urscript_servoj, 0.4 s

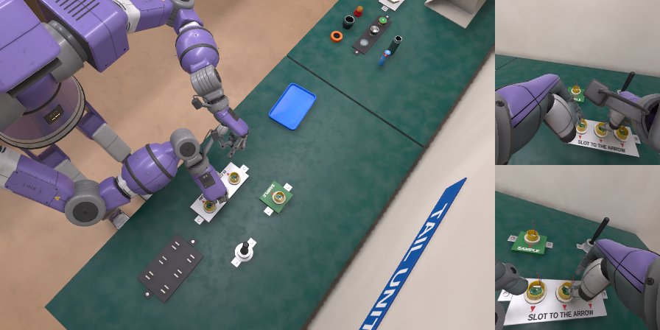R joints 69 -9 -69 79 2 -96 95, 496 161 67, 8 18 -98, 92 -40 0, 13, tips 15 27 124, 15 67 125, 6 43 74, -10 40 66. L joints 12 63 -2 129 40 -49 79, 453 247 136, 23 -56 -80, -91 -41 2, 0, tips 21 -44 81, 17 -48 125, 6 -43 75, -10 -40 66. Torso joints 453. Base. Camera 730 -87 1128, -20 32 -93, 78 62 5
servoj([1.2031, -0.1647, -1.2071, 1.3804, 0.0265, -1.6721, 1.6506]) # right
rq_move(221) # right
set_thumb([0.015, 0.027, 0.124]) # right
set_index([0.015, 0.067, 0.125]) # right
set_middle([0.006, 0.043, 0.074]) # right
set_ring([-0.010, 0.040, 0.066]) # right
servoj([0.2037, 1.1011, -0.0425, 2.2507, 0.6946, -0.8548, 1.3816]) # left
rq_move(255) # left
set_thumb([0.021, -0.044, 0.081]) # left
set_index([0.017, -0.048, 0.125]) # left
set_middle([0.006, -0.043, 0.075]) # left
set_ring([-0.010, -0.040, 0.066]) # left
set_torso([0.453])
set_base([0.000, 0.000, 0.0000])

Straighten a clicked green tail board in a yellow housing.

servoj([1.2112, -0.1629, -1.2222, 1.3735, 0.0404, -1.6643, 1.6656]) # right
rq_move(234) # right
set_thumb([0.015, 0.030, 0.125]) # right
set_index([0.015, 0.063, 0.125]) # right
